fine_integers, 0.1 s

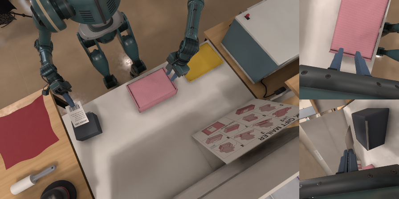R 431 -336 1008, 96 11 -25, -25 5 -97, 0. L 541 162 1009, 0 -35 -94, -100 -1 0, 30. Base. Camera 845 -88 1826, -29 11 -95, 48 87 -4
43116,-33570,100809,-13920,13385,-9544,17,54125,16237,100925,20432,-20143,3627,3033,0,0,0

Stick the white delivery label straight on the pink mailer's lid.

43387,-32294,101117,-14136,13527,-9305,0,54117,16235,100892,20431,-20143,3621,3033,5,0,0
